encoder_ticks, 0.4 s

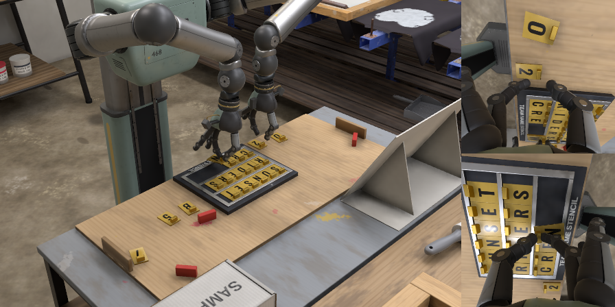R joints 112 4 -117 114 -68 13 7, 401 -36 81, 0 -17 -98, -99 -14 3, 2, tips 0 -10 144, 23 88 141, 0 11 146, -23 79 145. L joints 108 39 -118 135 -66 -2 3, 365 158 66, -1 -5 -100, 100 2 -1, 26, tips 0 23 145, 23 -102 129, 0 -21 146, -23 -102 129. Torso joints 754. Base. Camera 1558 -1018 987, -65 57 -51, 67 74 -3
3320,2096,718,3347,1269,2196,2130,2,0,-10,144,23,88,141,0,11,146,-23,79,145,3273,2492,701,3584,1300,2030,2084,26,0,23,145,23,-102,129,0,-21,146,-23,-102,129,754,0,0,2048

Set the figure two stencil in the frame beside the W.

3293,2096,712,3325,1269,2192,2206,0,0,9,134,23,89,140,0,-19,128,-23,80,145,3257,2490,693,3575,1307,2011,2075,26,0,23,145,23,-102,130,0,-20,146,-23,-102,129,755,0,0,2048
